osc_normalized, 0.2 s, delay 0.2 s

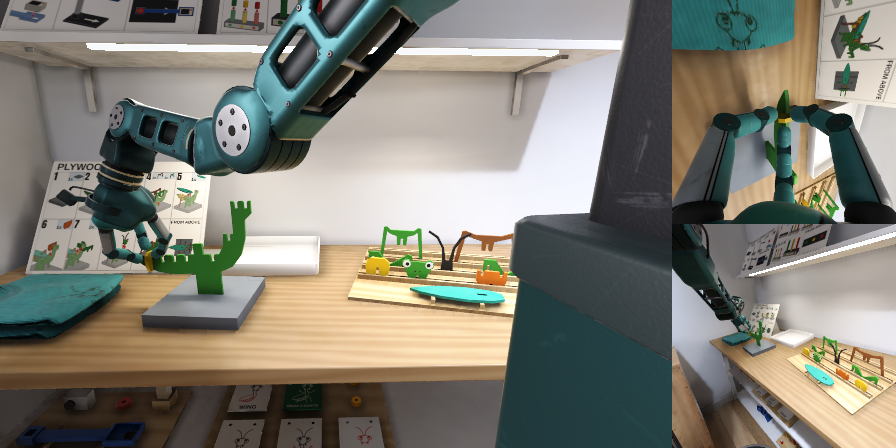R 510 428 874, 51 -1 -86, 64 -66 39, 19, tips 0 -18 153, 16 9 152, -15 9 152. Base. Camera -142 180 1073, 95 -18 -24, -19 -98 0

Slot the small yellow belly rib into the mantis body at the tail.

[-0.021, 0.000, 0.091, 0.000, 0.000, 0.000, 0.73, 0.000, -0.010, 0.000, 0.008, 0.003, 0.000, 0.000, 0.000, 0.000, 0.000, 0.000, 0.000]
